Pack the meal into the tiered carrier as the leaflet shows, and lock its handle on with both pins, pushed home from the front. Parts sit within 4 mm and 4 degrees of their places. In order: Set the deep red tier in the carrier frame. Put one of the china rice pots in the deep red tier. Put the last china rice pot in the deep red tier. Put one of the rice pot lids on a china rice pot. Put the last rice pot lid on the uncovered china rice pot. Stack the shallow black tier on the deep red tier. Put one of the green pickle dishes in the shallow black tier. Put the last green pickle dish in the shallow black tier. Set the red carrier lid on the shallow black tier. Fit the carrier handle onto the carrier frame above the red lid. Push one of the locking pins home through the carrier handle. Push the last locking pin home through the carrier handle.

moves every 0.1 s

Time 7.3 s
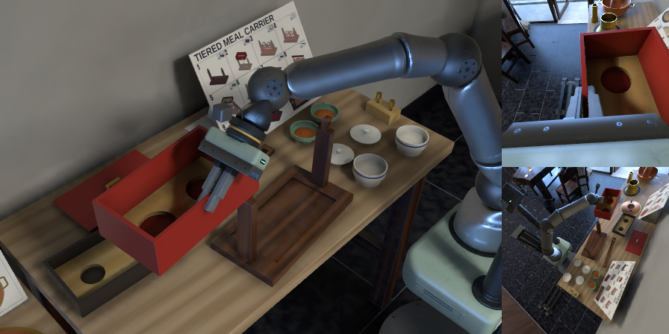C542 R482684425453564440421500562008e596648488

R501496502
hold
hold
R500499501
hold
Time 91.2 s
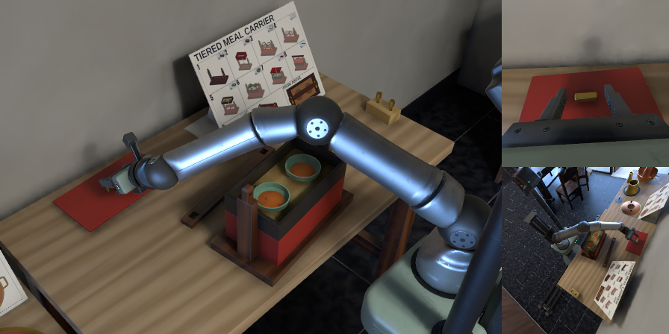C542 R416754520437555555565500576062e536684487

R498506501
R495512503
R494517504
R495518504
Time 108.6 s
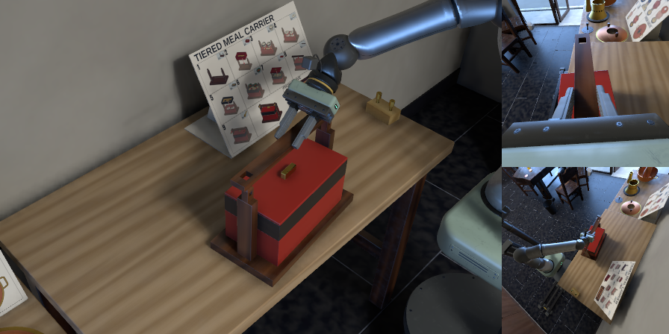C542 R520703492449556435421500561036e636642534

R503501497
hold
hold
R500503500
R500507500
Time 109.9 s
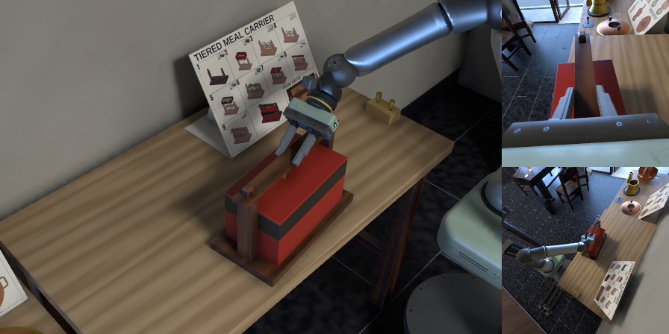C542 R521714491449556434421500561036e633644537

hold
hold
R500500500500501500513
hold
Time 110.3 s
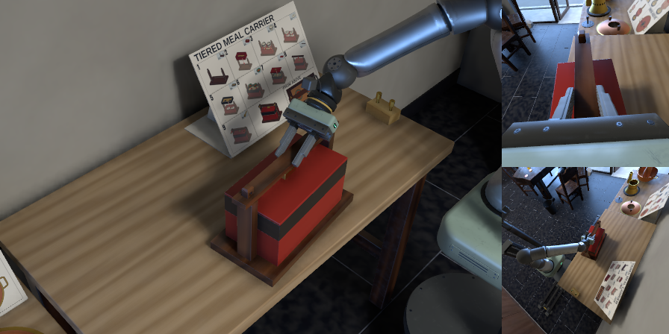C542 R521715491449556435421500561042e633644537

hold
hold
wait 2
R502495502
R504488505
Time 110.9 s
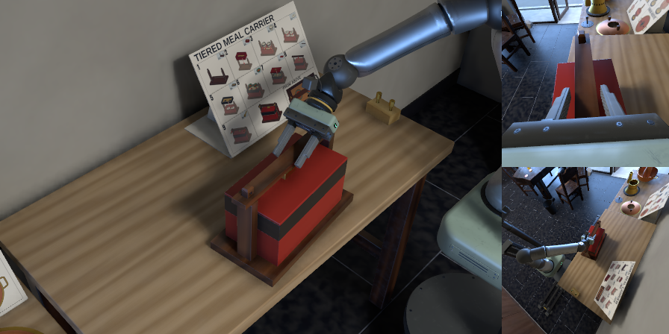C542 R521714491449556435421500562049e634644537

R508484511500501500500
R513484518500502500500
R523484529500504500500
R532486539500506500500
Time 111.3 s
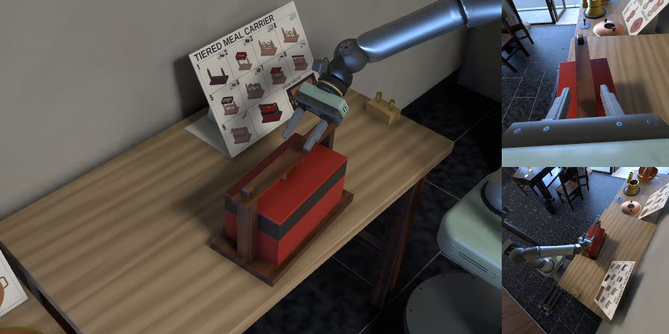C542 R527707500446556437424499564049e643640534

R536489545500507500500
R537493547500508499486
R538498548500509499500
R538502548500509500500
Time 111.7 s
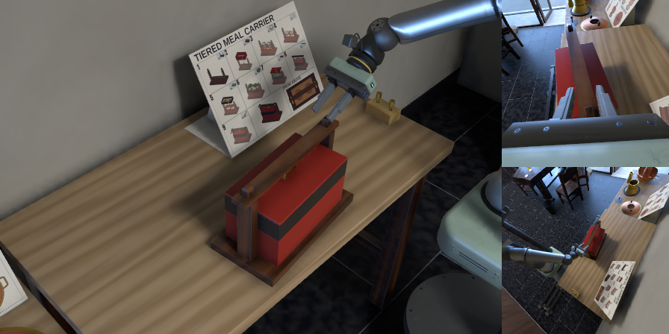C542 R544704520439556444432500574035e659635527

R537506549500510500500
R537509549500512499500
R537512548500513499500
R537515548500513499500
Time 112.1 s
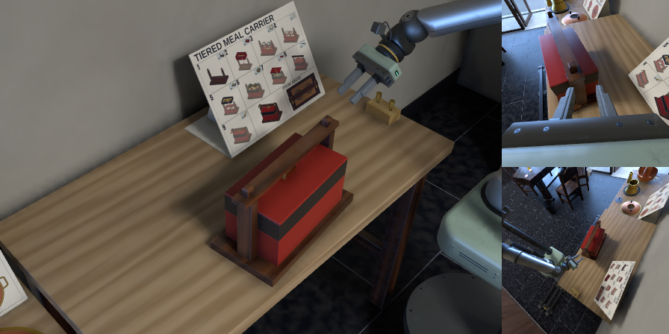C542 R560707542430556456446500584035e667634520

R537518548500513499500
R536520547500514499500
R536522546501513499500
R535525545501512499500
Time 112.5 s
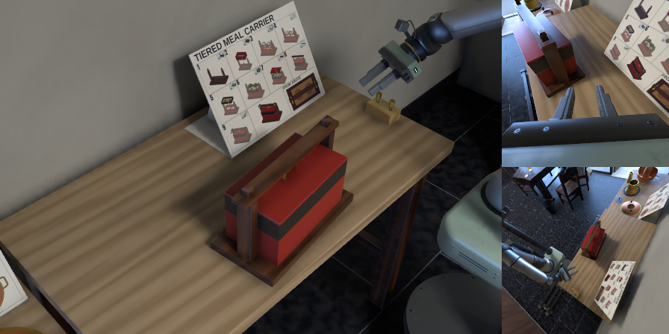C542 R576715563423557471465500594035e669634520

R535527545500512499500
R534529543500511499500
R534531542500510499500
R534533541500509499500
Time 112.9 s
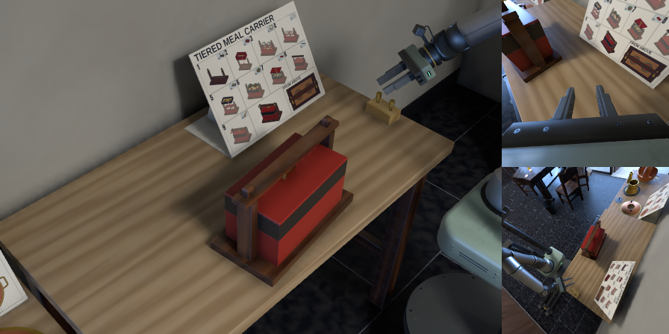C542 R591728583420557484481500598035e667635530

R533534539500508499500
R531533536501507499500
R524527527501505499500
R515518518500504499500
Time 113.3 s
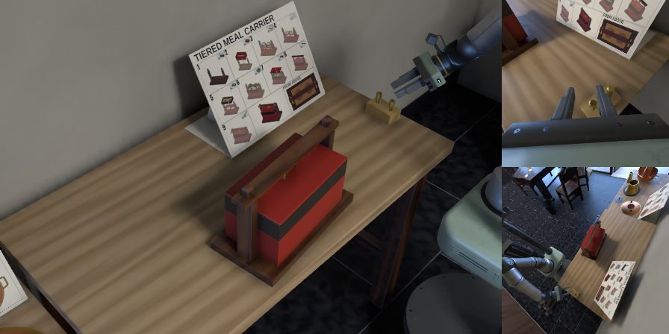C542 R604742598419558492491500600035e665638546

R507509509
hold
hold
hold
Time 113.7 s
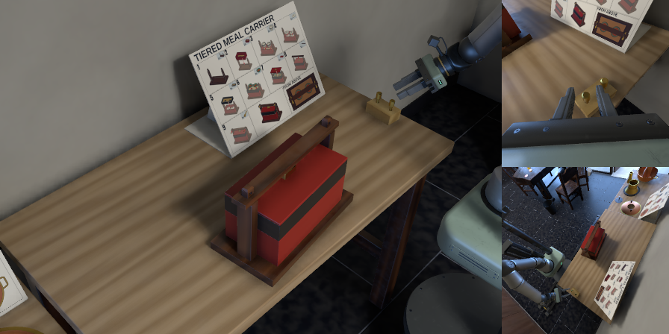C542 R606744600419558494493500600035e665639548

R498505499e503502505
R496511499
R495516500
R494517499
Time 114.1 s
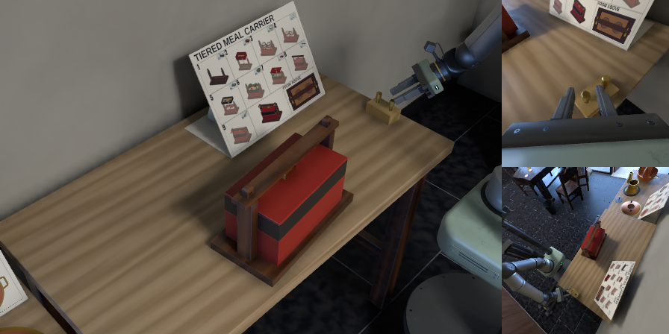C542 R604749600419558494493500600035e665641552

R496514500
R498508500
R499504500
hold
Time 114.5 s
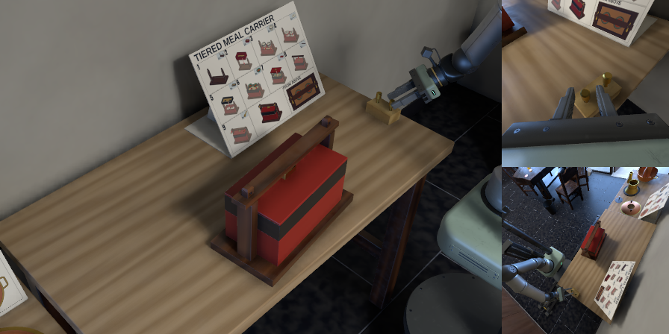C542 R603753600419559494493500600035e663642556

hold
R500499499500500500466
hold
R500500500
hold
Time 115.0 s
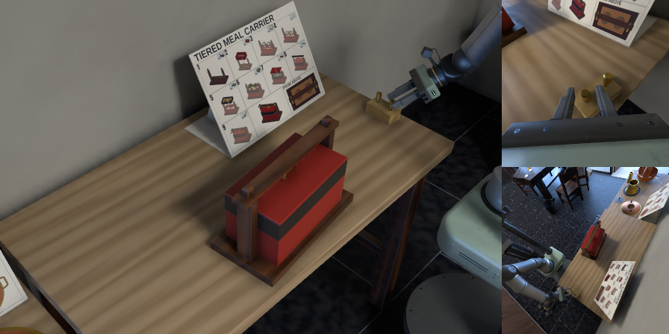C542 R603753600419559494493500600035e663642556

hold
hold
hold
hold
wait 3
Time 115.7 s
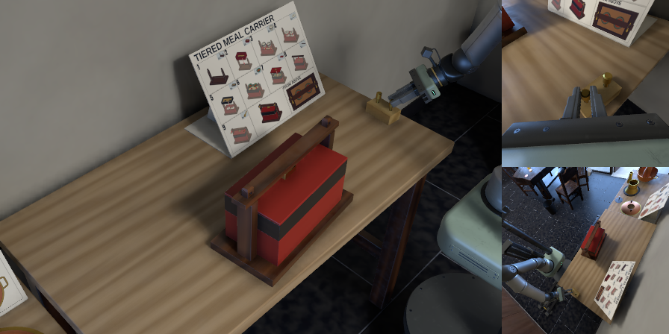C542 R603753600419559494493500600015e663642556

Re492500498
Re486500497
Re486501497
Re488501497
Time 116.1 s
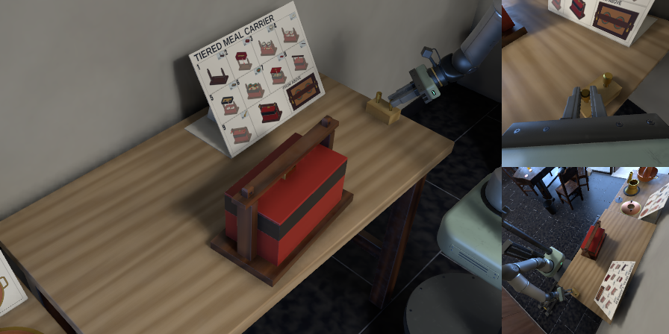C542 R603753600419558494493500600015e659642555

Re487501497
Re487501497
R500497500
R500491500e499497491
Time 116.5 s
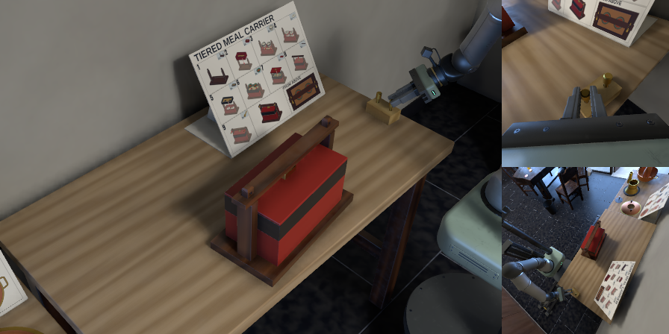C542 R603752600419559494493500600015e655643553

R501484500501500500500
R499479499501499500500
R496475494503497500500
R487474484508494501500
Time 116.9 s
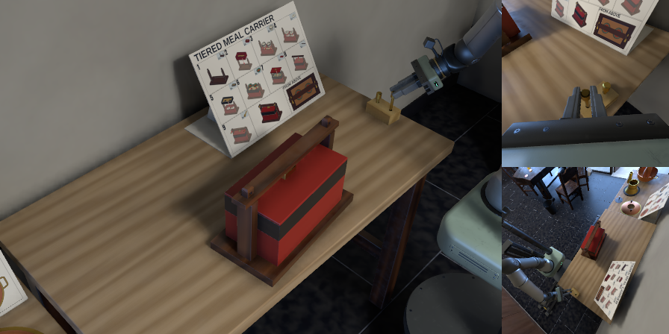C542 R602743599419559494491498600015e658639545

R480471474513490501500
R475467466518487501500
R474465462521484501500
R476468462522483501500
